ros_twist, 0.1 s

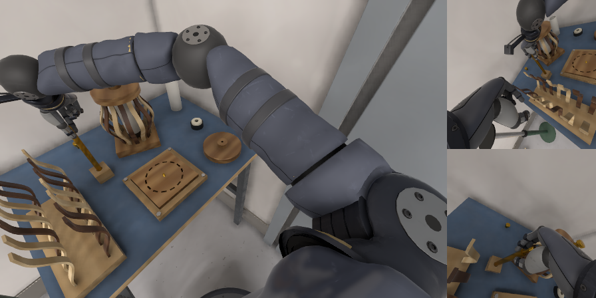R 686 35 207, 0 0 -100, 100 -2 0, 8, tips 15 35 124, 24 59 125, 7 57 125, -10 40 58, -21 40 53. L 490 211 310, 0 0 -100, -95 32 0, 11, tips 15 -29 124, 15 -65 125, 6 -44 74, -10 -40 66, -22 -39 60. Base. Camera 114 -49 570, 53 -42 -73, -62 -79 0

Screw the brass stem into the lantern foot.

right_twist: {linear: {x: -0.005, y: -0.012, z: 0.125}, angular: {x: 0.00, y: 0.00, z: 0.00}}
right_gripper: {position: 0.000}
right_thumb: {thumb_x: 0.000, thumb_y: 0.000, thumb_z: 0.000}
right_index: {index_x: 0.000, index_y: 0.000, index_z: 0.000}
right_middle: {middle_x: 0.000, middle_y: 0.000, middle_z: 0.000}
right_ring: {ring_x: 0.000, ring_y: 0.000, ring_z: 0.000}
right_little: {little_x: 0.000, little_y: 0.000, little_z: 0.000}
left_twist: {linear: {x: 0.000, y: 0.000, z: 0.000}, angular: {x: 0.00, y: 0.00, z: 0.00}}
left_gripper: {position: 0.011}
left_thumb: {thumb_x: 0.000, thumb_y: 0.000, thumb_z: 0.000}
left_index: {index_x: 0.000, index_y: 0.000, index_z: 0.000}
left_middle: {middle_x: 0.000, middle_y: 0.000, middle_z: 0.000}
left_ring: {ring_x: 0.000, ring_y: 0.000, ring_z: 0.000}
left_little: {little_x: 0.000, little_y: 0.000, little_z: 0.000}
cmd_vel: {linear: {x: 0.000, y: 0.000}, angular: {z: 0.00}}
